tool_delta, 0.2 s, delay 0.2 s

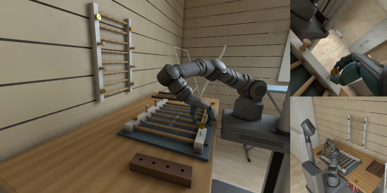R 207 223 475, 13 99 -4, 91 -13 -39, 20, tips 14 22 105, 21 54 106, 5 55 105. Base. Camera 309, 0 24 97, 100 0 0

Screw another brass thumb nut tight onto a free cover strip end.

R500498508500500500486t501509498i499494499m500498499 B500500500
